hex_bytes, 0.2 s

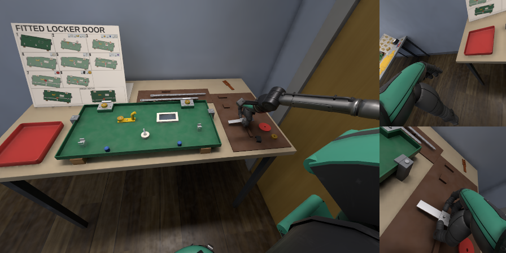R 267 475 530, 0 100 0, -10 0 99, 13, tips 19 27 107, 18 65 108, 6 45 63, -10 43 57, -22 41 52. L -523 239 27, 0 100 1, 76 1 -65, 96, tips 15 12 123, 21 -106 124, 4 -106 125, -13 -107 122, -28 -104 102. Base. Head -30 40. Camera 499, 3 70 71, 100 -5 0

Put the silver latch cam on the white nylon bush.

8028056F3810805789FFF8008008008008008008008008008008008007FA8067F0800800800800800800000800800800800800800800800800800800800800800800800800800800800
